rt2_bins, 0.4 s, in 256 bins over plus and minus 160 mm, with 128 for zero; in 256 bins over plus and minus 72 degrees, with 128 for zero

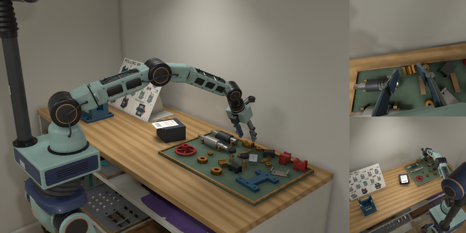R 816 -174 70, 48 8 -87, 15 -99 0, 59. Base. Camera -527 -1302 830, 59 72 -36, 77 -63 -1

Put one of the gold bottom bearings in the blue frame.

0 140 130 107 128 128 128 146 128 128 128
